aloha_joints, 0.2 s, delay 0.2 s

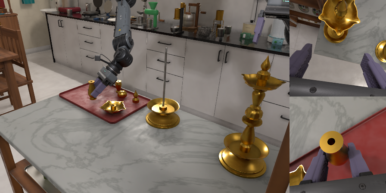R joints 45 32 -95 68 1 -52 -71, 598 -276 67, 68 -28 -68, -38 -93 1, 39. L joints -2 22 2 134 50 -115 145, 414 370 368, 41 4 -91, 8 -100 0, 94. Torso joints 617. Base. Camera 1177 525 524, -68 -58 -44, -65 76 1
[-0.029, 0.392, 0.039, 2.334, 0.868, -2.009, 2.536, 1.00, 0.793, 0.564, -1.655, 1.186, 0.024, -0.907, -1.243, 0.42, 0.617, 0.000, 0.000, 0.000]

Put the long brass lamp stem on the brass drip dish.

[-0.029, 0.392, 0.038, 2.333, 0.868, -2.008, 2.537, 1.00, 0.884, 0.676, -1.685, 1.552, -0.016, -1.017, -1.339, 0.00, 0.618, 0.000, 0.000, 0.000]
